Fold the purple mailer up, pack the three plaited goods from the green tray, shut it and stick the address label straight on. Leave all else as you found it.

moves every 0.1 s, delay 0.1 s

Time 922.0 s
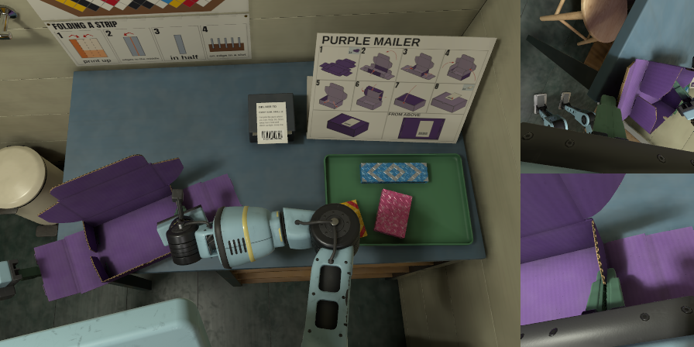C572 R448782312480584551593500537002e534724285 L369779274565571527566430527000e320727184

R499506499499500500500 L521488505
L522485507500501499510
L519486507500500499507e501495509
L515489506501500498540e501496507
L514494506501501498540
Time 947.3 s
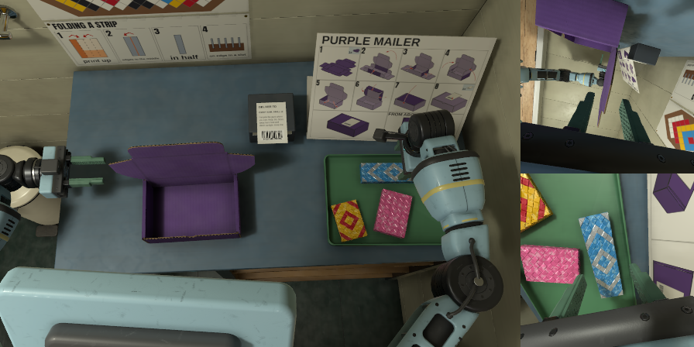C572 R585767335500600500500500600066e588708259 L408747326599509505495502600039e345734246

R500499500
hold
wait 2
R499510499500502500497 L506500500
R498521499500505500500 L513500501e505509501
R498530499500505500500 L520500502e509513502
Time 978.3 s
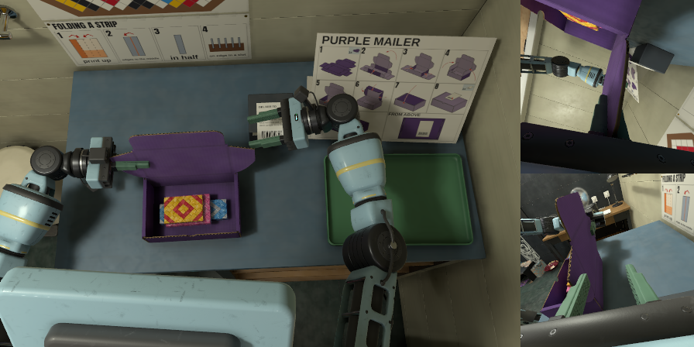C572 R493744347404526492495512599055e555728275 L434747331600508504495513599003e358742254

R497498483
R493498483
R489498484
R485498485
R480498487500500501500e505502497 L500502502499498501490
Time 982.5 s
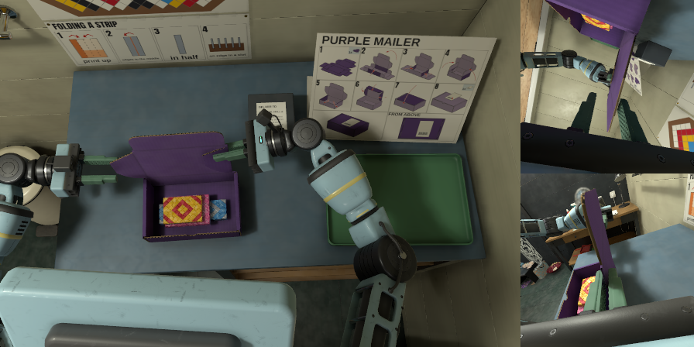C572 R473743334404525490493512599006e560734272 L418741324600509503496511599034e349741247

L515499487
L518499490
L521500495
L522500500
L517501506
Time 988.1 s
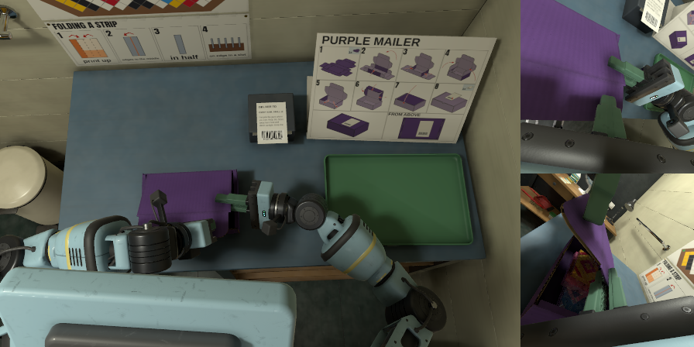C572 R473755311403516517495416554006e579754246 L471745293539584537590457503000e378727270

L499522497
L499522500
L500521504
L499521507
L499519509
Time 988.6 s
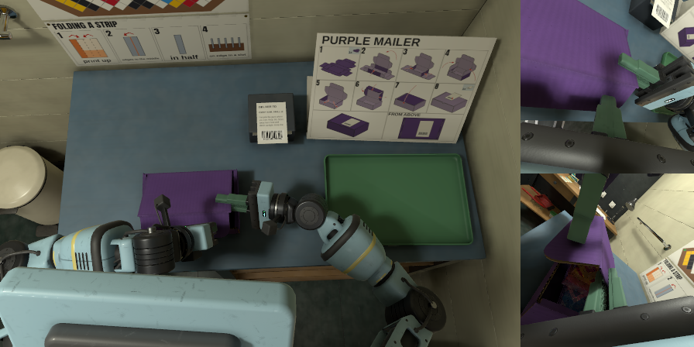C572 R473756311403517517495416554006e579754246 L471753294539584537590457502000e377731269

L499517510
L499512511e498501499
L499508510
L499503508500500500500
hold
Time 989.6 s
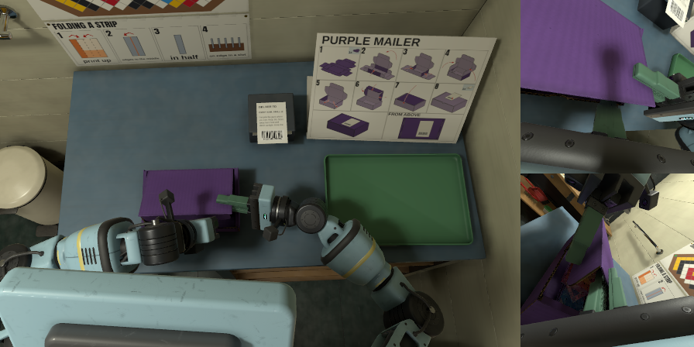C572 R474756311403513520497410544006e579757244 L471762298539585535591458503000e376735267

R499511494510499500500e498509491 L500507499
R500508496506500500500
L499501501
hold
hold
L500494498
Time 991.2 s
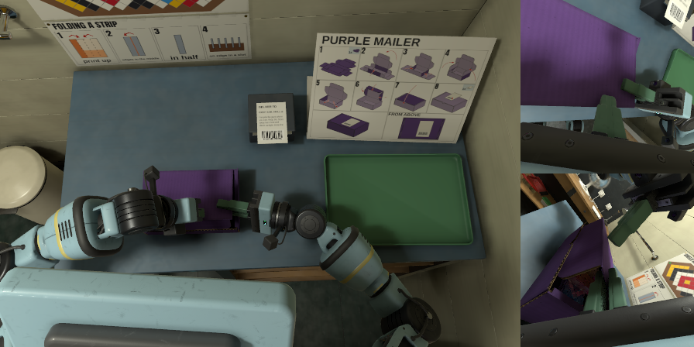C572 R474759309403511521497406534006e578760241 L462752303541589519591458503000e370730267

L496508501e495500498
L499505499
hold
hold
R500499500500500501516 L500503499
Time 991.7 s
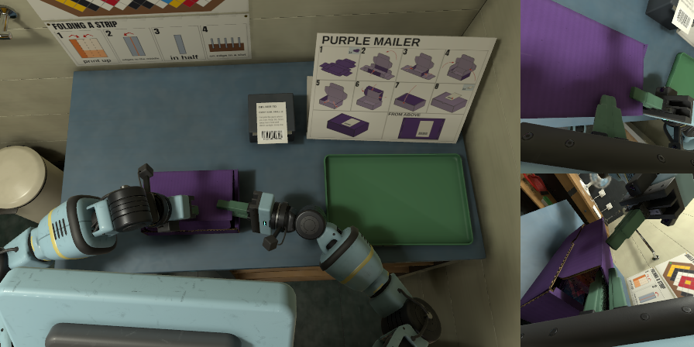C572 R473760309403511521497406534006e578760241 L460754303542589519590457503000e369730266

R501499500 L500504498499501501500
R502498500
R506497500 L500502499500501500500
R517496497
R529496495500500500505
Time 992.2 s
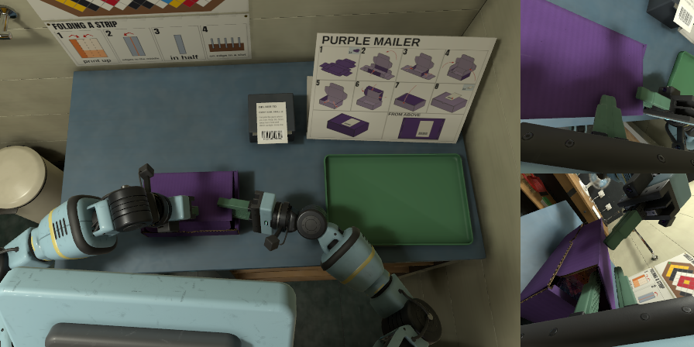C572 R476759309403510521497406534022e580760239 L460755303542589519590457501000e369730266

R542494493e523490479
R548495495499500499500e527484478
R540500506495505491500
R528506519491511482500
R520509529489514477500
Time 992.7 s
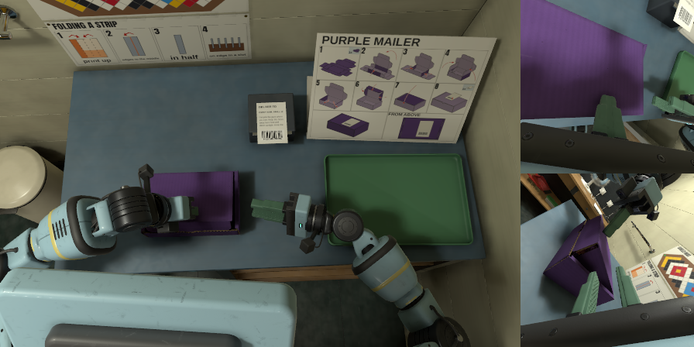C572 R495757308404517524493407537027e591752232 L460755303541589518591458501000e368730266

R517512533489516475500
R517512536489517475500
R518511539490518478500
R518507546499519493500
R518503551510519510500 L501501500
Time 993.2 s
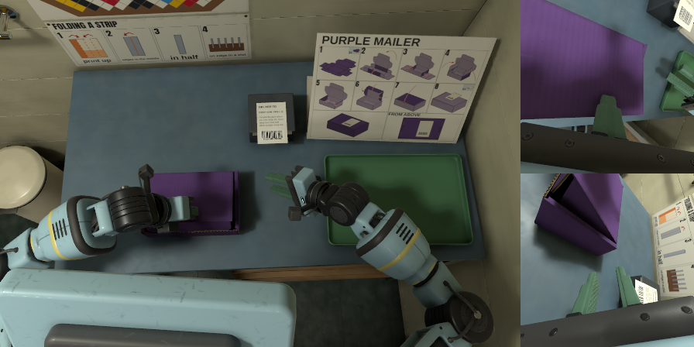C572 R506762329433561544472425560027e592735246 L460755303542589518590457501000e369730266

R516503542513516515500
R511501530511511511500
R506500516506506506500
R502500506503503503500
R501501501501501501500
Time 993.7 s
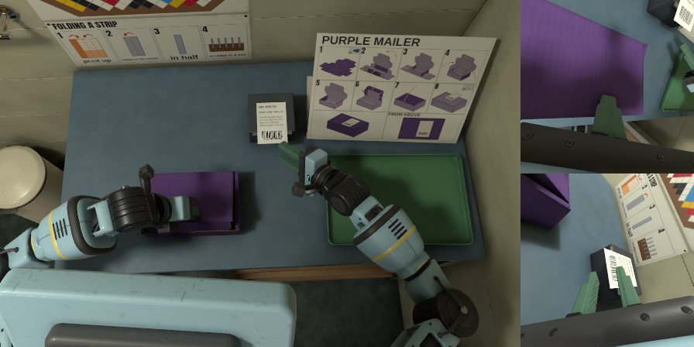C572 R512763345436541565497414551027e590741245 L460755303541589518591458501000e369730266

hold
hold
R497503503 L501509496
R495506507 L501516492
R493508511 L501519492
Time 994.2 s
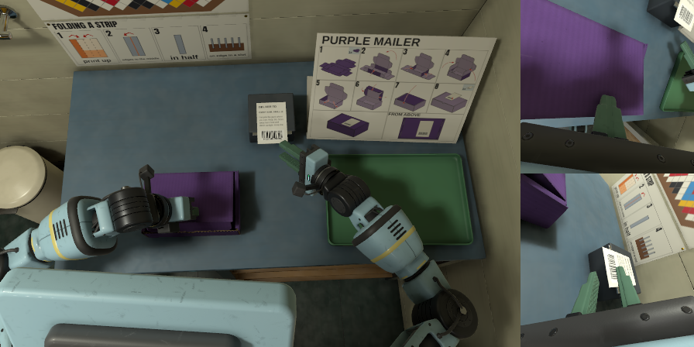C572 R512764346436539566498413550027e588743246 L460757302541589518591458501000e368732265

R492507513 L500518495
R489505513 L500518497
R489502513 L500516498
R491501510 L500512499
R494499507500501500500 L500508500
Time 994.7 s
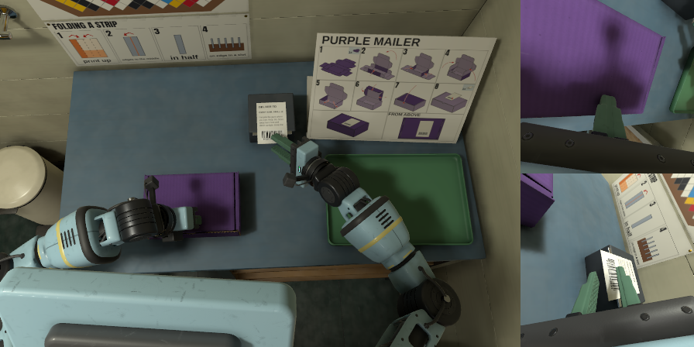C572 R507767352436539566498413550027e582745251 L461766300542589519590457501000e368736263

R497494505 L500504500
R500489504500500500473 L500500500
R501492502 L499491500498500502500
R501497501 L498481502497501504500
L496476511496501505500
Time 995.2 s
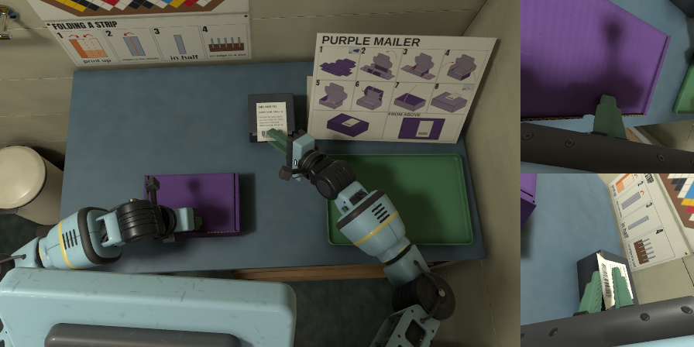C572 R506764355436539566499414550002e581744253 L460765300540590517591459502000e369734264

L493478521494502506500
L490485531494502507500
L490492535494502506500
L489496536495502506500
L489497535496501506500
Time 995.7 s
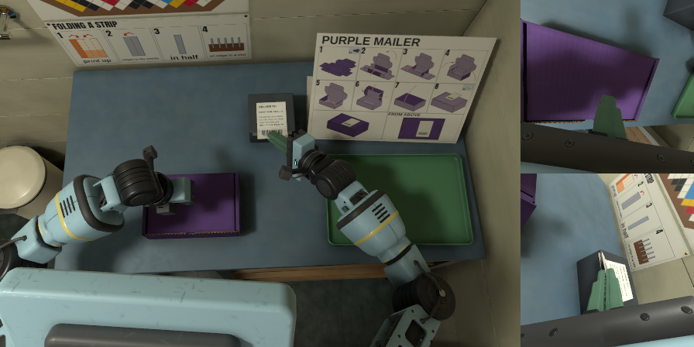C572 R506764355436540566498413550000e581744253 L456757314530595506595470502000e378725271

L492497528497501504500
L495498518498501503500
L497499509
hold
hold
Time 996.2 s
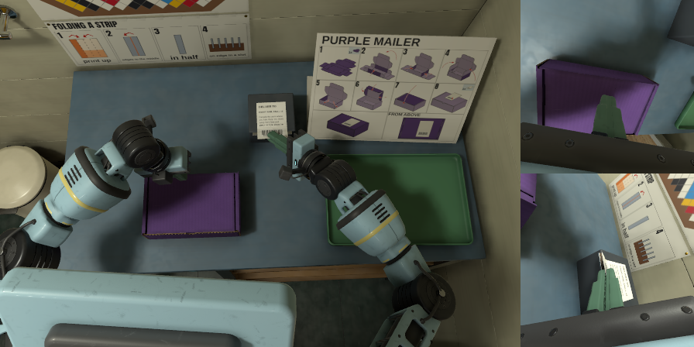C572 R506764355436540566498413550000e581744253 L452755325524597501597476502000e383721274

hold
R500490493
R500479484
R495473473
R487474466
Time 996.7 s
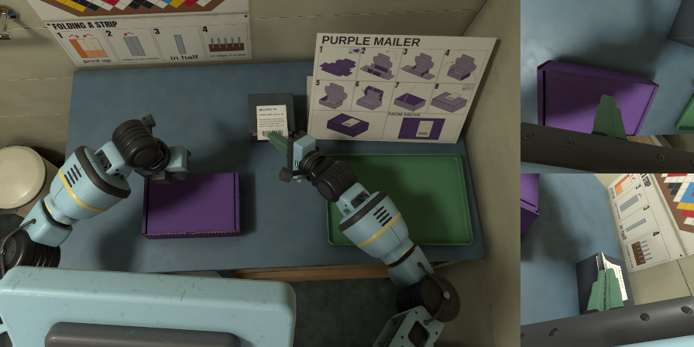C572 R506759352437539567499413550000e583742252 L452756325524597501597476502000e383721274

R478483463
R471493463
R468497463
R467497462
R468498462
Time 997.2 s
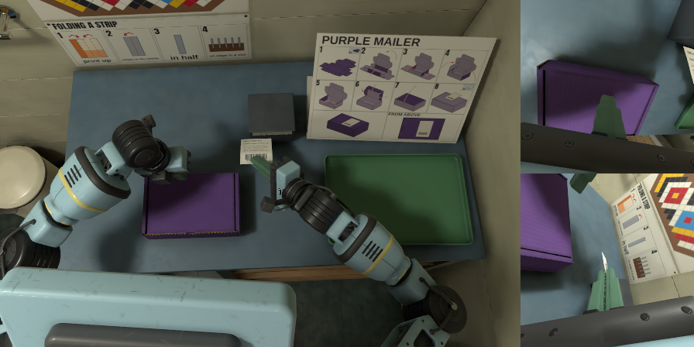C572 R492751330437540567498413550000e584748247 L452756325524597501597476502000e383721274

R468498463
R468498463500500501500
R467498464e479519503
R466502466500501500500e474520504 Le499496501
R466507470e470523502
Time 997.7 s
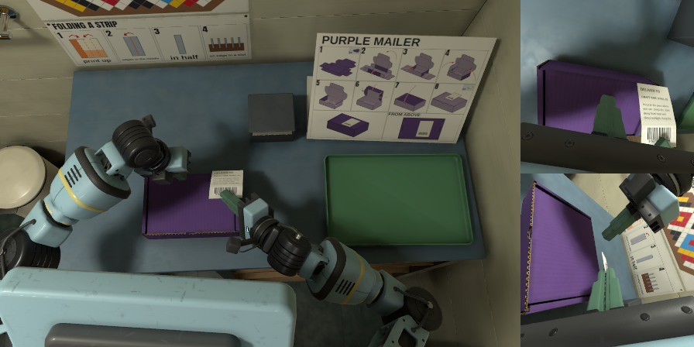C572 R474751310437539567499413550000e573759247 L452756325524597501597476502000e383720274

R468519481
R473530492
R484529498
R494521499
R500512499
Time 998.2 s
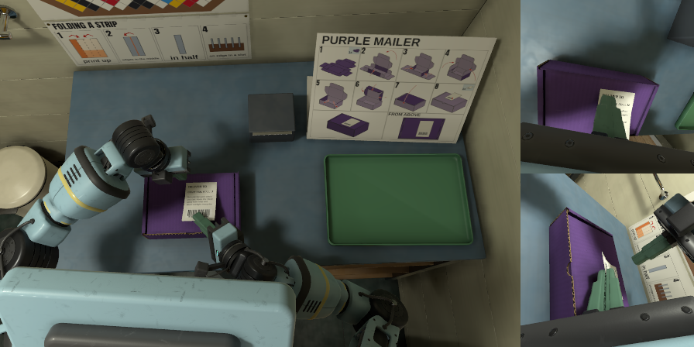C572 R460763303437540567499413550000e563769243 L452756325524597501597476502000e383720274

R501504500
hold
hold
L509506497
L517513493
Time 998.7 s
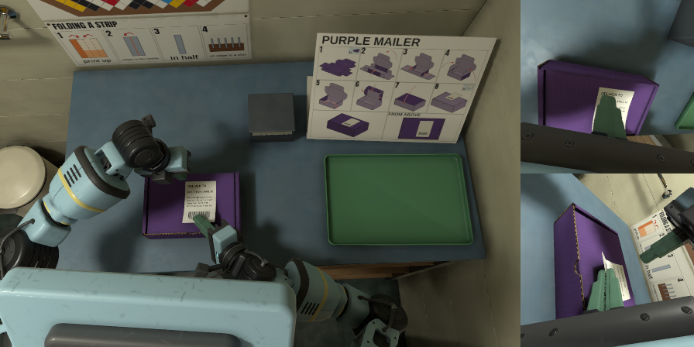C572 R461765302437540567499413550000e563769243 L452756325524597501597476502000e384720274

L518522491
L514527493
L508523496
L503513499
L500508500
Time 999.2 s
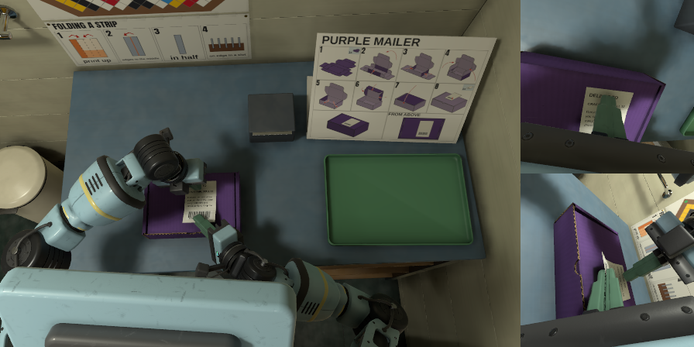C572 R461765303437540567499413550000e563769243 L460767321524597501597476502000e387727273

L500506500
L500506500
hold
hold
R500498500500500501510 L500505500
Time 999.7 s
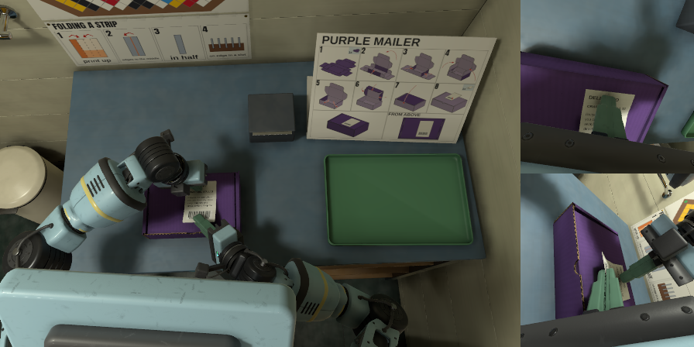C572 R461765303437540567499413550000e563769243 L460767321524597501597476502000e387727273

R501495499
R508490493 L500504500
R519488490
R531491497
R540493506
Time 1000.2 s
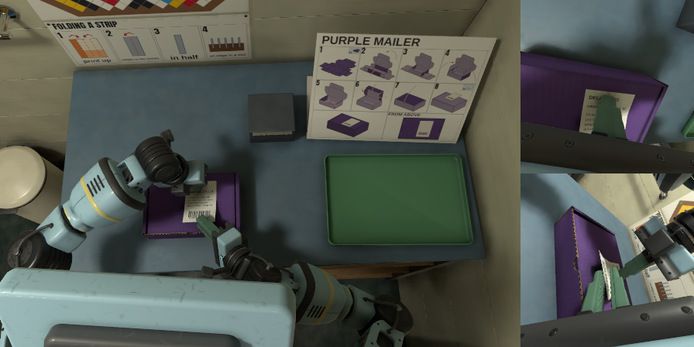C572 R466760300437539567499413550010e571765241 L460767321524597501597476502000e387727273

R542491514 L500500500
R539489520500499499500 L500495499
R535485525 L500490493
R530482525 L500488486
R522484520 L500496483
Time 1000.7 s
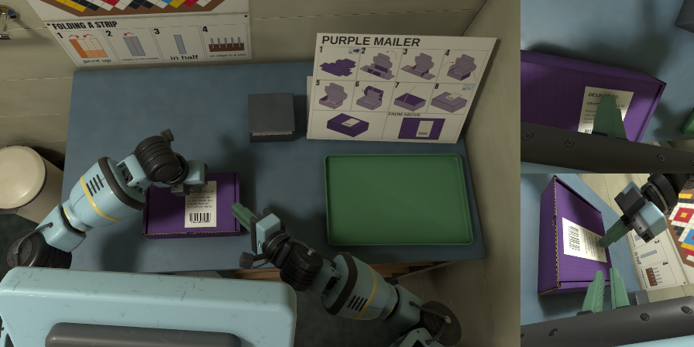C572 R486755308437540567499413550010e587752239 L460765320524597501597476502000e386726273

R514490514500500500540 L500505484
R507496507500500500540 L500511491
R503499502500500500540 L500512497e498503499
R500500500500500500536 L500510500
hold
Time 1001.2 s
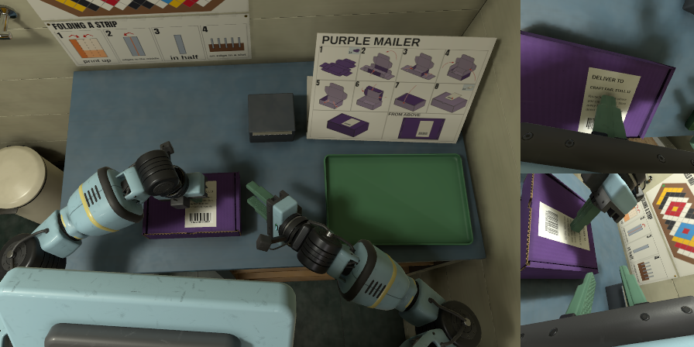C572 R493750315437539567499413550052e592745239 L460768314524597501597476502000e383728272

L500500500
L500495499
L500490493
L500489487
L500496483
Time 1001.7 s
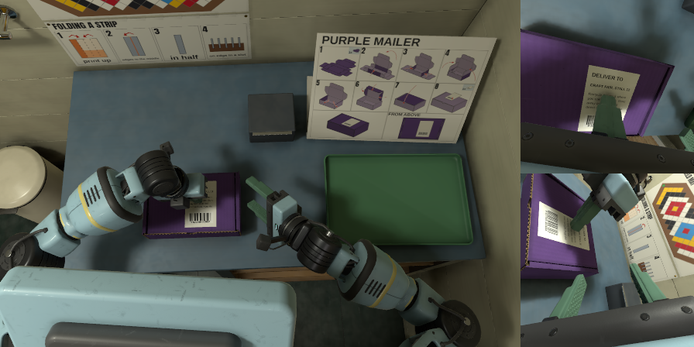C572 R493750315437539567499413550066e592745239 L460765313524597501597476502000e382727272

L500505484
L500512490
L500513497
L500509500
hold
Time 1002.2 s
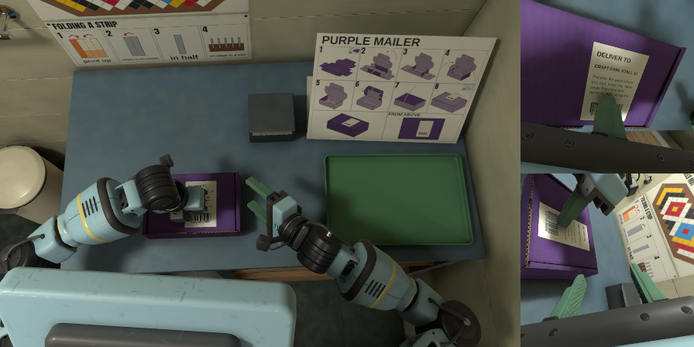C572 R493750315437539567499413550066e592745239 L460768306524597501597476502000e380730270

L500500500
L500495499
L501490493
L501489486
L500497483
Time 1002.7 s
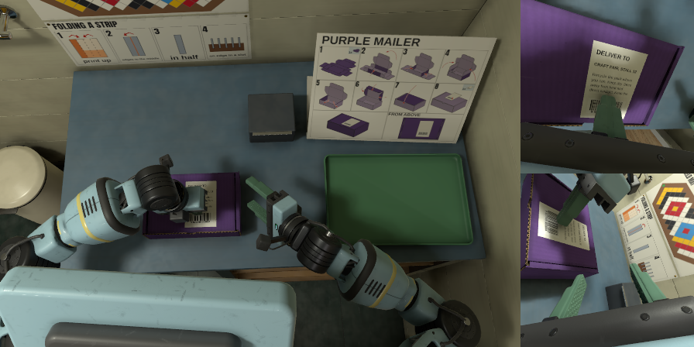C572 R493750315437539567499413550066e592745239 L461765304524597501597476502000e379729270

L500505484
L500511491
L500512497
L500509500
L500505500
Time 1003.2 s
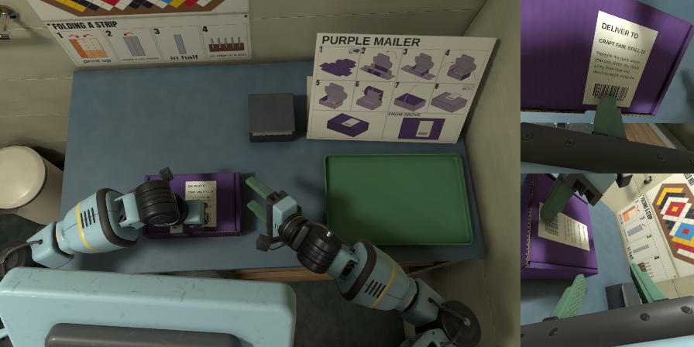C572 R493750315437539567499413550066e592745239 L461768299524597501597476502000e377732269

L500505500
hold
hold
R500497501 L500491500500499499540e498493502
R500493501 L499476501501499498540
R500489500 L490464503503499496540
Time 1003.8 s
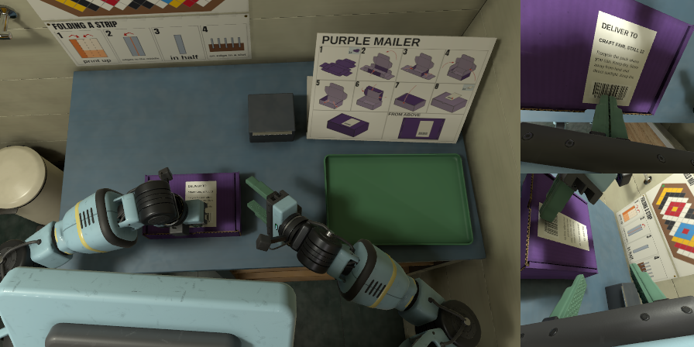C572 R493748315437539567499413550066e592744240 L460763299526597503597474502015e376729269

R500487499 L477464504504498495540
R500486499 L464472505505498494537
R500486500 L455483506505499495500
R499487500 L451489507504499495500
R499487500 L451490507504499495500
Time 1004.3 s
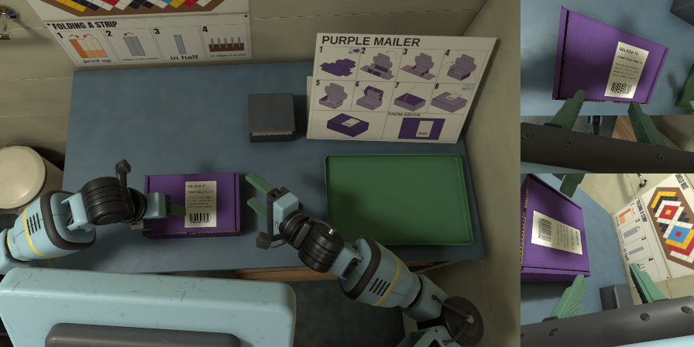C572 R493741315437539567499413550066e592741242 L440750302535593512593465503066e357726261

R500487500 L452490506504499495500e461494471
R500487500 L453490506504498496500
R500490500 L463492505503499497500
R500493501 L477496503501499498500
L489498502
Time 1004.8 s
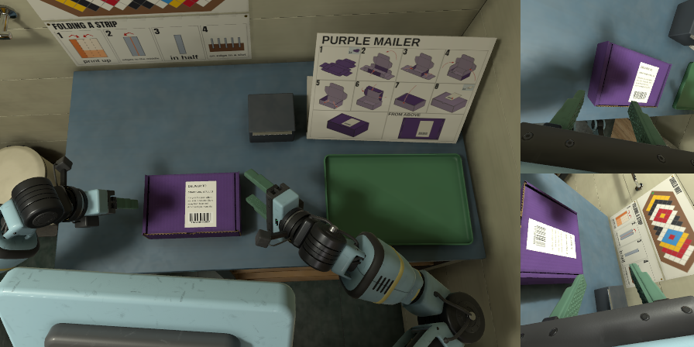C572 R493735315437539567499413550066e592739245 L419746305541589518591458502066e342724247

L497499501500500500500
hold
hold
hold
hold
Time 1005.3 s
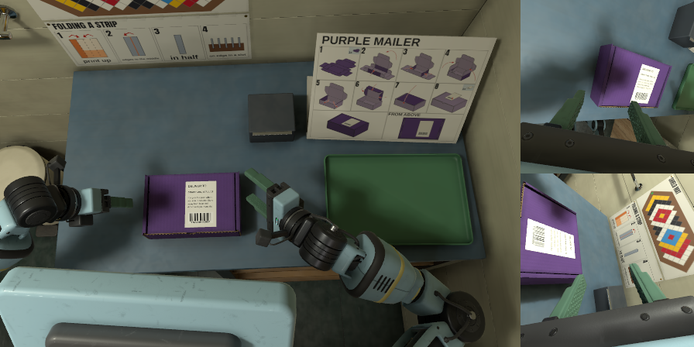C572 R493735315437539567499413550066e592739245 L418745305541589518591458502066e341724247

hold
hold
hold
hold
hold
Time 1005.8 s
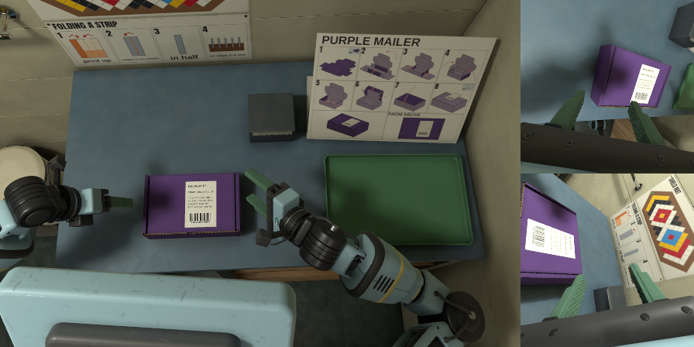C572 R493735315437539567499413550066e592739245 L418745305541589518591458502066e341724247

done
